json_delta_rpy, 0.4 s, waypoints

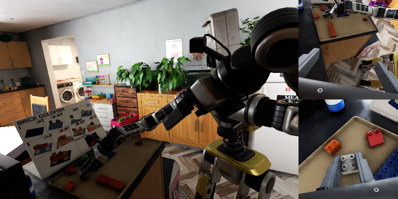R 667 -271 946, 78 -8 -63, -10 -99 0, 30. L 457 172 1283, 1 -74 -68, -100 -5 3, 110. Base. Camera 703 417 1413, -49 -84 -25, -85 52 -7

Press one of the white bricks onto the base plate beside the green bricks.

{"right": {"position": {"x": -20.8, "y": -18.9, "z": 16.2}, "rotation": {"roll": 0.1, "pitch": 0.3, "yaw": 12.8}, "grip": 0.00}, "left": {"position": {"x": -0.3, "y": 0.0, "z": 0.6}}, "base": {"forward": -0.1, "left": -0.1, "turn_left": 0.0}}
